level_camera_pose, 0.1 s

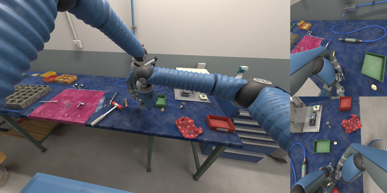R -29 462 609, -48 59 65, 63 75 -21, 2, tips 28 56 197, 30 96 200, 11 72 101, -19 69 90. L -29 469 659, 27 93 -26, 66 -38 -65, 3, tips 27 -62 196, 37 -91 199, 7 -92 199, -23 -92 194. Camera 640, 0 59 80, 100 0 0
R493616402452559565563575479002t500500500i500500500m500500500r500500500 L493617415527593474566462435003t500500500i500500500m500500500r500500500

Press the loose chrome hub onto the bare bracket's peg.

R493616402449555566561577482001t503514496i502484495r500499500 L493617415527593474567463435000t501478492i499518492m500508496r500502499
